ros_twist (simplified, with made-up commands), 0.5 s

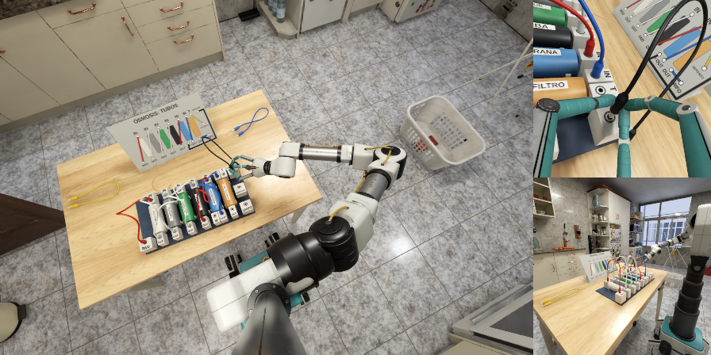R 516 -84 100, 58 60 -54, 71 -70 -2, 7, tips 0 -16 199, 5 6 196, -4 6 196. Base. Camera 45 -34 1121, 32 -15 -93, -44 -90 0

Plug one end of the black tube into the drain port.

twist: {linear: {x: -0.001, y: -0.006, z: -0.021}, angular: {x: 0.01, y: 0.02, z: 0.01}}
gripper: {position: 0.010}
thumb: {thumb_x: 0.000, thumb_y: 0.000, thumb_z: 0.000}
index: {index_x: 0.000, index_y: 0.000, index_z: 0.000}
middle: {middle_x: 0.000, middle_y: 0.000, middle_z: 0.000}
cmd_vel: {linear: {x: 0.000, y: 0.000}, angular: {z: 0.000}}
